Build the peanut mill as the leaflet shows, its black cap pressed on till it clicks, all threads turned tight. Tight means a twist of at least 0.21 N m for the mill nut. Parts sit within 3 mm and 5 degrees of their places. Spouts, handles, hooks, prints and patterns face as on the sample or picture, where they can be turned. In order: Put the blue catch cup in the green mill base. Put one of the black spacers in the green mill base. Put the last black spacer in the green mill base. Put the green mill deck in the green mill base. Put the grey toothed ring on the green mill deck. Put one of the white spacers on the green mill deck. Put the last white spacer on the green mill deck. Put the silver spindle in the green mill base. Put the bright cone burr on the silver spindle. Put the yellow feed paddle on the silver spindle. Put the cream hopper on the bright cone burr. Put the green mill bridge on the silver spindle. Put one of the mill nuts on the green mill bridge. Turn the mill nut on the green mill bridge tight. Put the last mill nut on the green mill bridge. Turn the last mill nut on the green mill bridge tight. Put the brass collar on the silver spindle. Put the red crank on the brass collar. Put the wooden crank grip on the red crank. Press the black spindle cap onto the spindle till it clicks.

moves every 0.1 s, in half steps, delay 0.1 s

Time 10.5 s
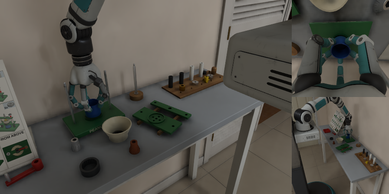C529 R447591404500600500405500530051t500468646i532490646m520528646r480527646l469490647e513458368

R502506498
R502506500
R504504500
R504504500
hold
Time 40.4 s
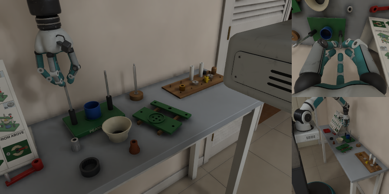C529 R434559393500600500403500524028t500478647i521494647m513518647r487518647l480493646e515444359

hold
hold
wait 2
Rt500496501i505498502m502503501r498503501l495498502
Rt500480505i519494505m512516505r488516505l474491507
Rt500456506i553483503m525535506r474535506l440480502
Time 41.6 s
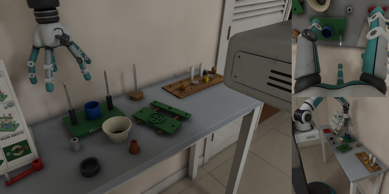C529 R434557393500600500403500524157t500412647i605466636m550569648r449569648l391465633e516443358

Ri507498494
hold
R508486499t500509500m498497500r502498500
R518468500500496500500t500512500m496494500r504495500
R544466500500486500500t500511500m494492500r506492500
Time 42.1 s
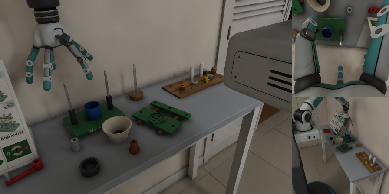C529 R434556393500600500403500524157t500415647i613463629m551570647r448571647l388464629e517441358

R578486501500472500500t500508500m494492500r506492500
R601508503500462500500t500506500m494492500r506492500
R605524503500456500500t500505500m494491500r506491500
R601536503500456500500t500505500m493491500r506491500
R597544504500458500500t500505500m493491500r506491500
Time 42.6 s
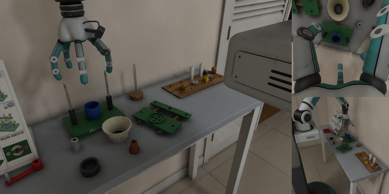C529 R456556394499600500400499494127t500428647i613463629m542557647r458558647l388464629e528428358

R597548504500458498500t500506500m493491500r506491500
R595550502500458498500t500507500m494492500r507491500
R593552502500458500500t500508500m497496500r503497500
R591556504500458500500t500508500m498497500r503497500
R589560502500458500500t500508500r502498500
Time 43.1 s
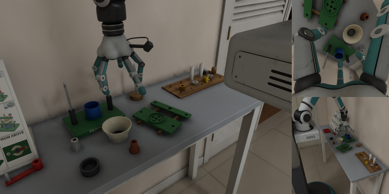C529 R480570395500600499410499456102t500438647i613463629m534546647r466547647l388464629e533426363

R585564503502458500500t500501499m496495499r503495499l501500501
R579570503502458500500t500499500m500499500r500499500l499500500
R572576502500460500500t500502500r500499500
R556574501500470500500r500501500
R532562501500484500500
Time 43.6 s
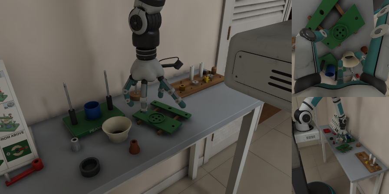C529 R501589395500600499433499426095t500443647i613463629m532544647r468544647l386463628e532434372

R514542499
R506518499
R504502500502502500500
hold
hold
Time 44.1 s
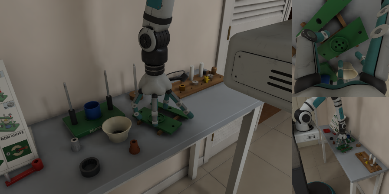C529 R503597395500600500435500424095t500445647i613463629m533544647r468545647l387464629e529438375

hold
hold
hold
R500498500
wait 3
R502512498
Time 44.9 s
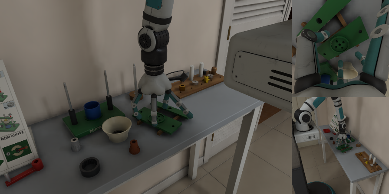C529 R503597396500600500435500424095t500445647i613463629m533544647r468545647l387464629e529438374

R502526500
R502530500
R502524500
R504512498
hold
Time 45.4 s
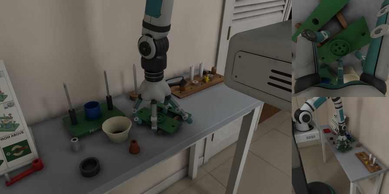C529 R503603396500600500435500424095t500445647i613463629m533544647r468545647l387464629e527443377

R502498500
hold
Rt500502500m499499500r501498500
Rt500505500m497496500r503495500
Rt500508500m495493500r505493500
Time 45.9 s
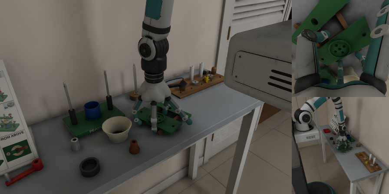C529 R503603396500600500435500424093t500446647i613463629m532544647r468544647l387464629e527443377

Rt500510500m493491500r506491500
Rt500511500m493491500r506491500
Rt500504499m498498499r502498499l501500500
Rt500509497i498501502m496495498r504494498l503500502
Rt500518494i495501504m492488496r508488496l505501505
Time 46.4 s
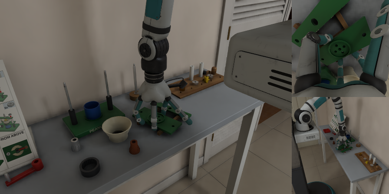C529 R503603396500600500435500424074t500455647i613463629m526536647r474536647l388464630e527443377

Rt500522492i494502506m490484494r510484494l506502505
Ri494502505l506502505
Rt500523492i494502505m490483494r510482494l506502505
Ri494502505m491483494l506502505
Ri494502504r509482495l506502504
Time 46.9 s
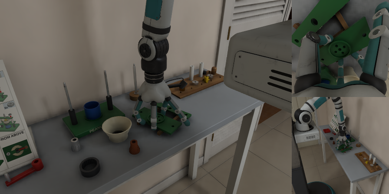C529 R503603396500600500435500424069t500457646i604466636m523535646r477535646l396466636e527443377

R504494500i495502504m492483495l506502504
R502476500r508482494l506502504
R500452500500508500500i497501502m493482495l507502504
R490424501500530500500i500499500
R480406502500552500500
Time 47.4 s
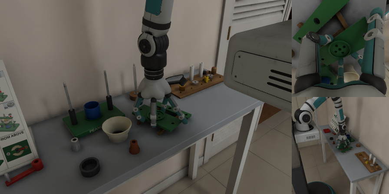C529 R502597396500600500432500427069t500457646i598468641m524535646r477535646l405469643e530436373

R464400505500564500500i501500499m493482494r507482494l503501501
R453404508500568500500l503501501
R443412511498570500500r506481494l503501501
R435418512498570500500i497501501
R429424510500570500500i496501502m494482494
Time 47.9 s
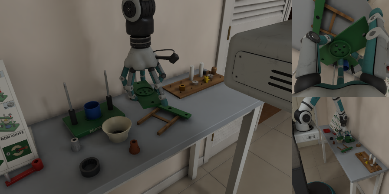C529 R490573398500600500402500479069t500457646i598468641m524535646r476535646l410470644e536424364

R423428511500570500500i495501503
R419436513500572500500i495502503
R413442515500572502500
R409450514500570502500
R407460514500568500500
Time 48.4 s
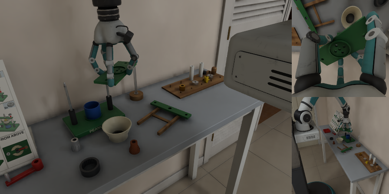C529 R468556401500600500410500543069t500456646i593470644m524534646r476535646l410470644e532426361

R407480514500566500500m495481494r505481494
R413502513500558502500
R443522509500536502500
R474534504
R496530500
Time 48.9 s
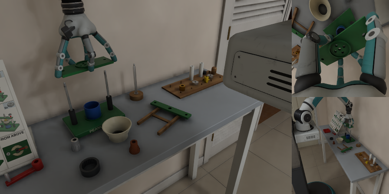C529 R447556404501600500439501579069t500456646i593470644m524534646r476534646l410470644e522438364

R504520500
R504510500m496481494r505480494
hold
hold
hold
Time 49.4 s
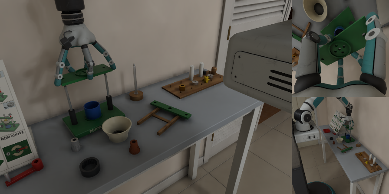C529 R446560405500600500439500579069t500456646i593470644m524534646r476534646l410470644e521440364

Rr504480494
hold
R506496499
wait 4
R502498500m497481495r503480494
R502502500
R502506500
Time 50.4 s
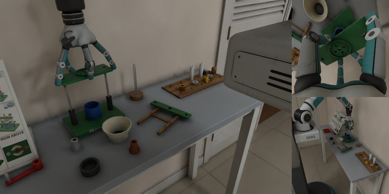C529 R447561405500600500439500579069t500456647i593470644m524534646r476534646l410470644e521440364

R502506500
R504508500
R504508500
R504508500
R502508500
